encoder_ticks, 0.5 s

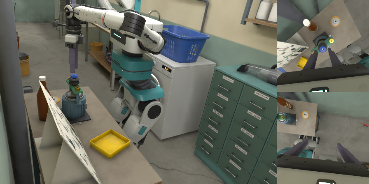R joints -17 131 54 102 136 -106 44, 340 -278 1206, 0 0 -100, 0 -100 0, 128. L joints 118 37 -103 103 113 -89 35, 433 153 1032, 0 0 -100, -46 -89 0, 47. Torso joints 343. Base. Camera 699 1192 1432, -47 -77 -43, -87 48 11
1852,3535,2657,3205,3595,846,2548,128,3395,2469,870,3217,3332,1032,2452,47,343,0,0,2048

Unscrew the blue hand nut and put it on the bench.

1851,3537,2657,3203,3596,845,2548,128,3380,2474,864,3231,3313,1048,2459,47,343,0,0,2048
